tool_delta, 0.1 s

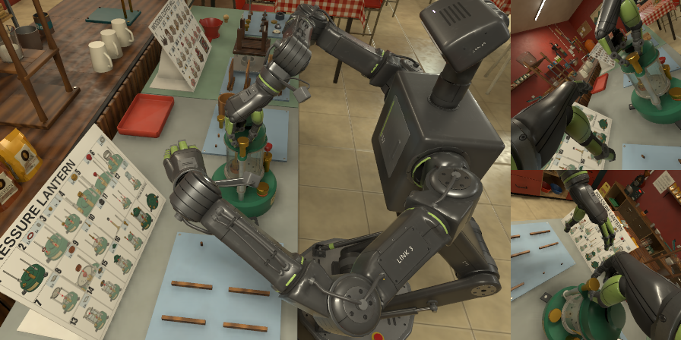R -3 532 629, -2 100 1, -94 -2 -35, 12, tips 11 27 125, 19 63 125, 6 45 69, -10 42 62, -22 41 56. L -107 564 525, -10 93 36, 28 37 -88, 96, tips 15 24 116, 21 -118 117, 4 -118 118, -12 -119 114, -28 -114 95. Base. Camera 808, 4 71 71, 100 -5 0

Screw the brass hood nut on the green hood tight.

R500500500500500500488t507507498i497495498m500500499r500500500l501500499 L500500500500500500500t500500500i500500499m500500500r500500500l500499499 B500500500
